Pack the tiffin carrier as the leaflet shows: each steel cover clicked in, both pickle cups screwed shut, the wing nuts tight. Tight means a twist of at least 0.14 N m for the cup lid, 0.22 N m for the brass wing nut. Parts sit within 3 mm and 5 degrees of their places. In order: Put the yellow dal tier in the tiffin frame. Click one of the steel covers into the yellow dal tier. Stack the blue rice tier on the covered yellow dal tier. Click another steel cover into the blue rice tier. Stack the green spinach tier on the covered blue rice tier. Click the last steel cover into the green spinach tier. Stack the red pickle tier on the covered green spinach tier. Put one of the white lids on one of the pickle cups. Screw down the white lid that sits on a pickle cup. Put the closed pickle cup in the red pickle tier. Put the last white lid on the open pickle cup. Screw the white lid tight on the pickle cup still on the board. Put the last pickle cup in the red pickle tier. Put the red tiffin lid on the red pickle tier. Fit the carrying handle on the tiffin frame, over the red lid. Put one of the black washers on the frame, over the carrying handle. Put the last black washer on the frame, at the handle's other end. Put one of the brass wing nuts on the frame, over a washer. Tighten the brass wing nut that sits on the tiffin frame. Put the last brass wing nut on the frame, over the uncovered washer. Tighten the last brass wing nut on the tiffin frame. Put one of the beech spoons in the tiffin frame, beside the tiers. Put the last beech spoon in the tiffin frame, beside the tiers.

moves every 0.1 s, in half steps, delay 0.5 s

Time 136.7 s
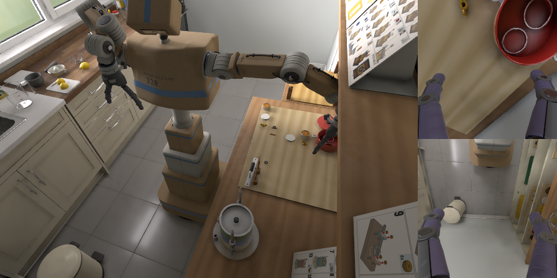C548 R406642432500600500595500467126t500426646i500574647e382578488 L622718429500600500594500535126t500574646i500426647e569624450

hold
hold
hold
hold
hold
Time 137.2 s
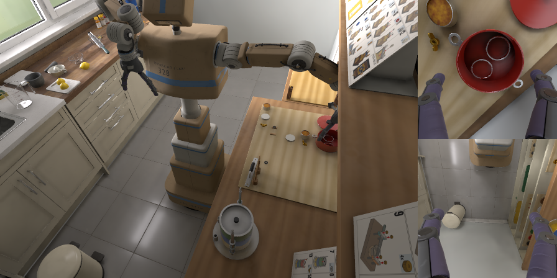C548 R415642451500600500594500467126t500426646i500574647e392578506 L632718447500600500594500534126t500574646i500426647e579624468

hold
hold
hold
L498518506500498500500
L498540509500496500500
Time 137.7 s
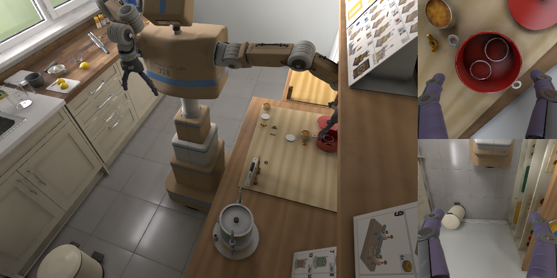C548 R416642451500600500594500467126t500426646i500574647e392578507 L632718447500600500594500534126t500574646i500426647e579624469

L498546509
L498538506
L498520506
L497504503
hold
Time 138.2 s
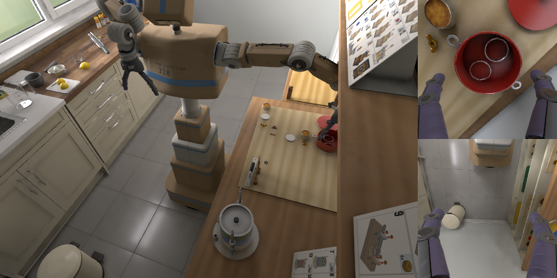C548 R415642451500600500594500467126t500426646i500574647e392578507 L632719448500600500594500535126t500574646i500426647e579625469

Lt500495501i500506500
Lt500487500i500512500
hold
Lt500497501i500502501
Lt500492503i500517504
